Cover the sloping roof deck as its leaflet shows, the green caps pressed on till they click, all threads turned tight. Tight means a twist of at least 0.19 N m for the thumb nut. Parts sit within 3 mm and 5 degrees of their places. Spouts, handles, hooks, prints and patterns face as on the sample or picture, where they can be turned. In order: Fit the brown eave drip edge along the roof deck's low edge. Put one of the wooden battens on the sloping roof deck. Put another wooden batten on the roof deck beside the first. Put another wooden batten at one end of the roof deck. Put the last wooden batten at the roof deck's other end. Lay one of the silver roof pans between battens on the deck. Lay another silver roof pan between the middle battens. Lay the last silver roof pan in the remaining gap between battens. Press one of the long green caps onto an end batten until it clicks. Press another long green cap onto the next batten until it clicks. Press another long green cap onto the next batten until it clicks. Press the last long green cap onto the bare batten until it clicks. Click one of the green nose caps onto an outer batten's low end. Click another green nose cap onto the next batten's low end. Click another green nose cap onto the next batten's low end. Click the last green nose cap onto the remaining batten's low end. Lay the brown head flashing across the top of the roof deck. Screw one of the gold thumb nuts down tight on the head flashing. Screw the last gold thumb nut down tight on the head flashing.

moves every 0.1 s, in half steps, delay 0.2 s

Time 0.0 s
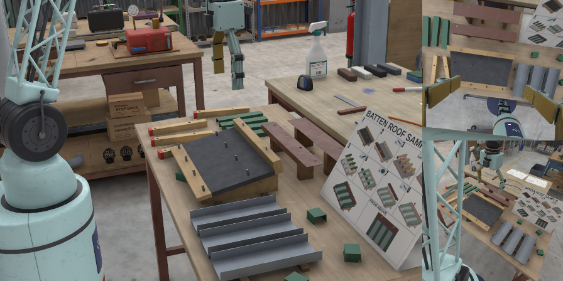C522 R504616648500600500526500403176e431458591

hold
B500498503
B500493511
B500485523
B500477535
B499470546
B497464555
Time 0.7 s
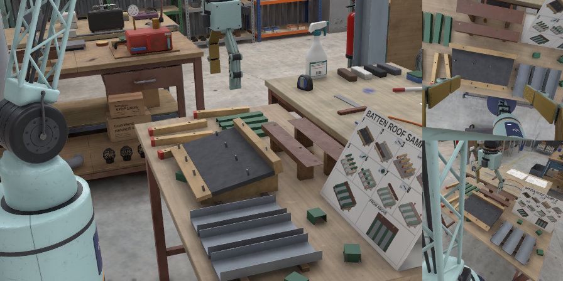C522 R500616650500600500532500405176e431458589

B496458563
B494452570
B490449575
B487447579
B484447581
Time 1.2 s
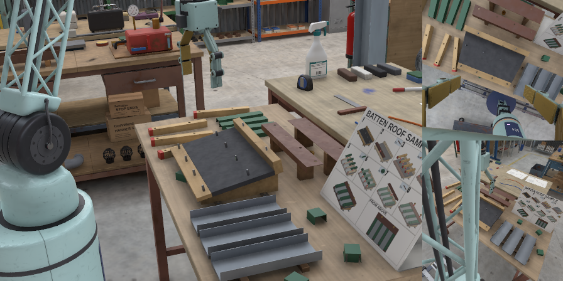C522 R481616654500600499551499414176e427458582

B480448581
B477450579
B476454575
B476459570
B477465563
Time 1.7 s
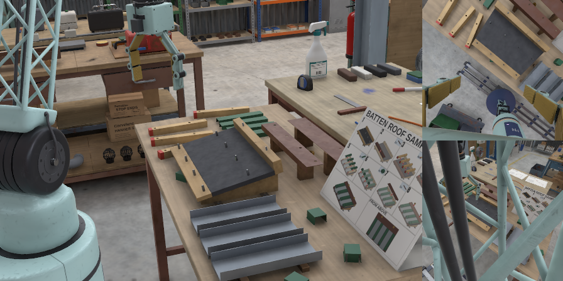C522 R448616648501600499574499432176e417458564

B478471556
B481477546
B485483535
B489489524
B494495513
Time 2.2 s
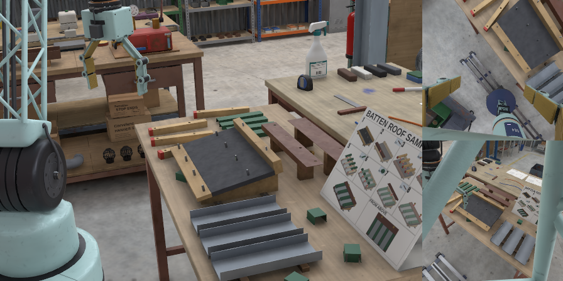C522 R421616638501600500586499449176e408458547

hold
hold
hold
hold
hold
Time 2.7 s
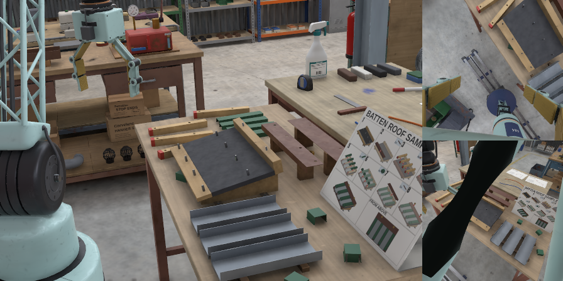C522 R417616636500600500588500452176e406458544

R520504513500496500460
R544508527500492500460
R568516542500490500460
R580518550500488500460
R589520556500486500460
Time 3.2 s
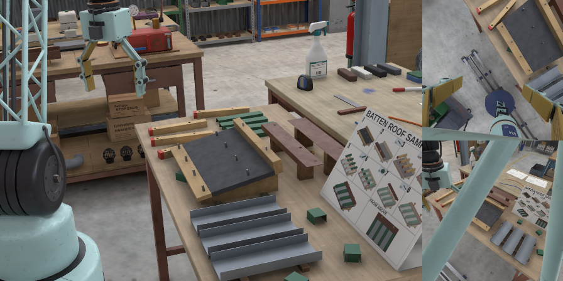C522 R423617639500600500589500455162e408459546

R592520557502484499460
R592520557502484496460
R592518557502484496460
R594520560502484496462
R593520559502486496500
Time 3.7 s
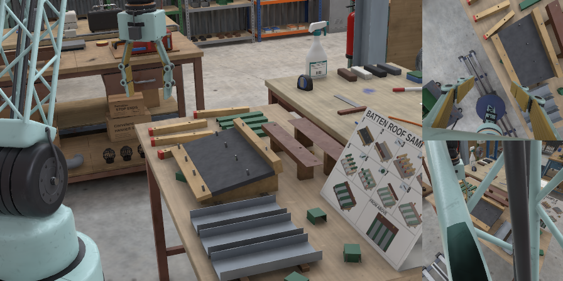C522 R446622654499600499595501468104e420467561

R593518559504486495500
R593520559504484495500
R594520556503484498500
R593520559503484498500
R593520559502484496500
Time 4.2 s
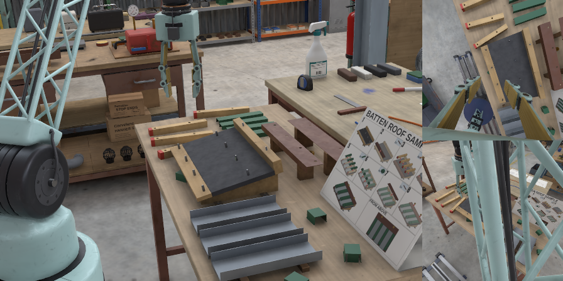C522 R470627669499600499598501482074e434479575

R590518558504484495500
R593520559504486495500
R593520559503486498500
R593522559503484498500
R593522559504484495500
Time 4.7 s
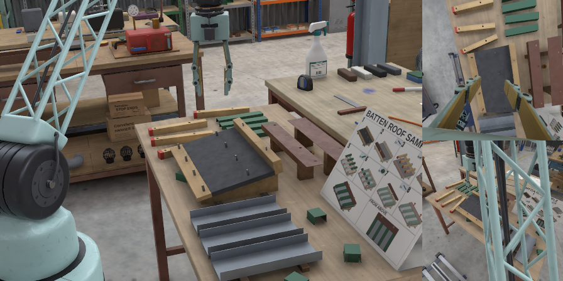C522 R498632686498600499600502497074e452498591

R593520559504484495500
R593520561505486497500
R594522560503486498500
R590520558502484496500
R584520555504486495500
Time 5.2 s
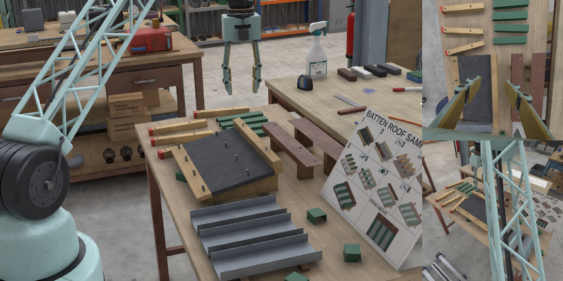C522 R522637701498600499599502512074e468521603

R579520551504488495500
R570514545505488497500
R558514541503490498500
R545512533503492498500
R531510523
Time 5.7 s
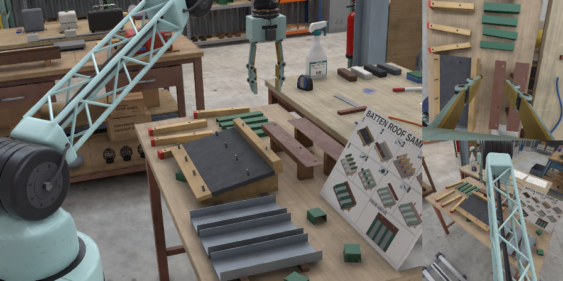C522 R541641712499600499597501523074e478546612

R516504513501498497500
R505500508
hold
hold
hold
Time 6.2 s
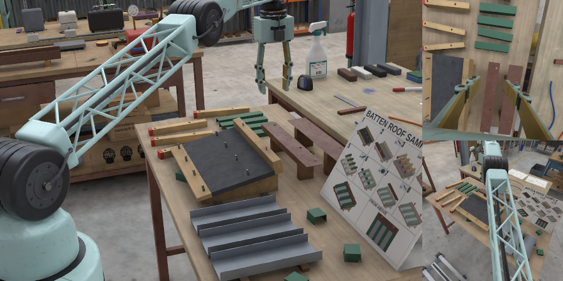C522 R546643716500600500597500526074e484566617

hold
hold
hold
R501500502
hold
hold
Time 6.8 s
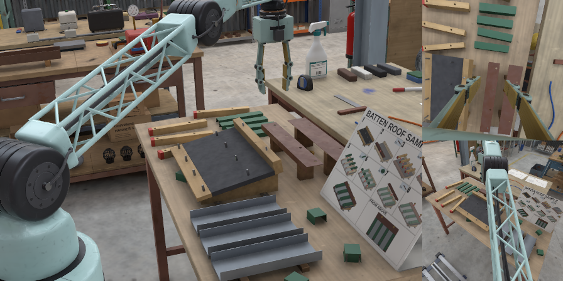C522 R546643716500600500597500526074e484566617

hold
R500502500
R500510500e498496497
R500522500e498508497
R500536500e498520497
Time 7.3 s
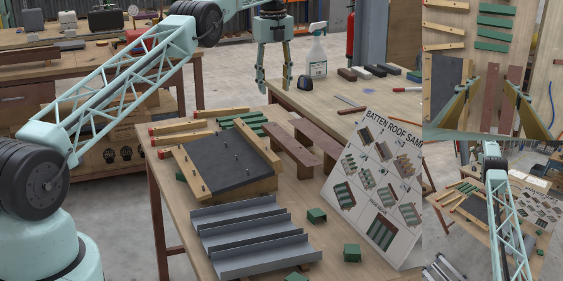C522 R546643716500600500597500526074e484566617

R500542500e499528496
R500538500e499530496
R500532500e499532498
R500532500e499532498
R500530500e499532498
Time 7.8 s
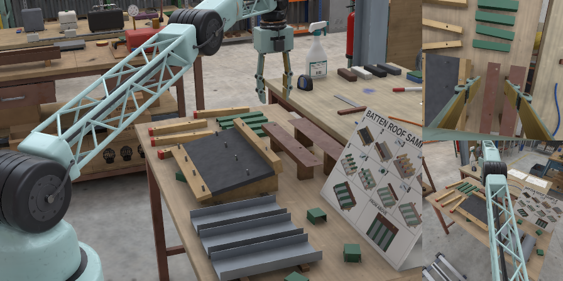C522 R546653716500600500597500526074e484574617

R500534500e499534498
R501536502e501538497
R500536500e500536500
R500532500e499532498
R500532500e499532498
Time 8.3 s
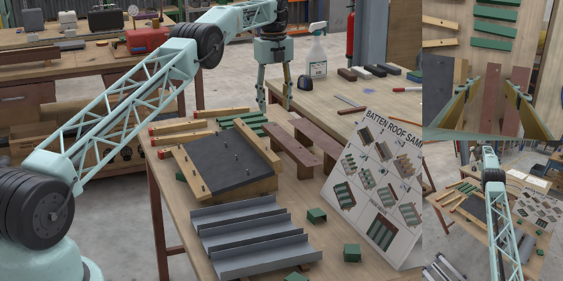C522 R546662716500600500597500526074e484583617

R500532500e499534498
R500536500e499536498
R500534500e500536500
R500526500e500534500
R500512500e500528500
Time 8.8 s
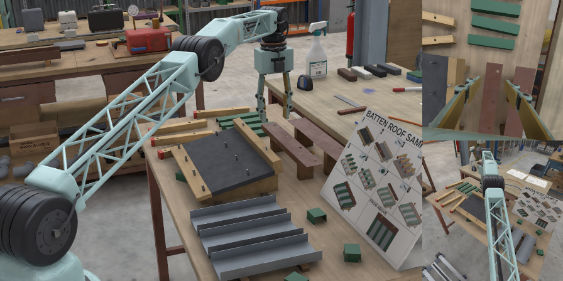C522 R546670716500600500597500526074e484590616

Re500516500
hold
hold
hold
R499516498
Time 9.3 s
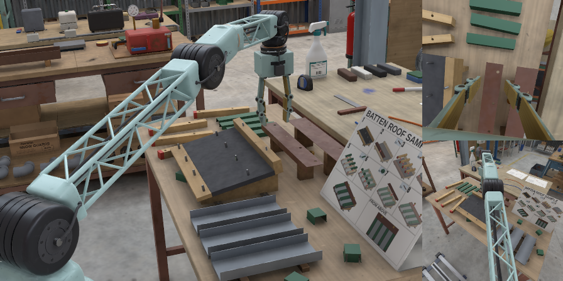C522 R546673716500600500597500526074e484595617

R501528497
R501532497
R500524500
R498514501
hold
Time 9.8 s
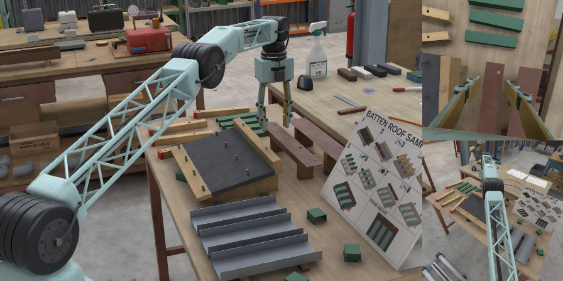C522 R546678716500600500597500526074e484594616

R500500500
R501498502500500500473
hold
hold
hold
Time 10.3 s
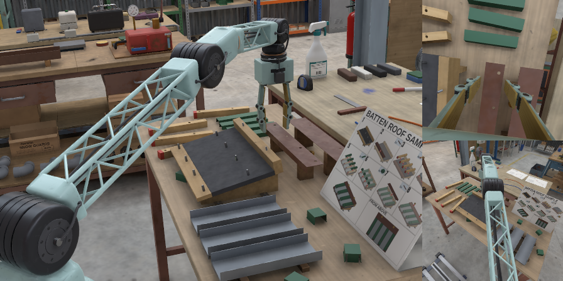C522 R546679716500600500597500526073e484595616

hold
hold
R500496500
R500476500
R499450498
